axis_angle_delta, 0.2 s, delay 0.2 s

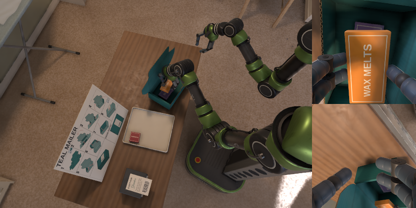R 494 -299 174, 27 26 -93, -91 39 -15, 31, tips 0 -25 145, 12 24 147, -12 24 146. L 546 -23 118, 0 1 -100, 100 -1 0, 47, tips 0 37 145, 12 -28 147, -12 -26 146. Base. Camera 307 486 1197, 20 -31 -93, -86 -52 -1

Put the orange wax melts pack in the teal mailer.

right position: 0.0 0.0 0.0; thumb: 0.0 0.0 0.0; index: 0.0 0.0 0.0; middle: 0.0 0.0 0.0
left position: 0.5 -2.1 -0.2; rotation: -0.31 -0.07 -0.95 1.5; gripper: 3.2; thumb: 0.0 -1.3 -0.2; index: 0.0 1.2 -0.2; middle: 0.0 1.1 -0.3
base: 0.0 0.0 0.0
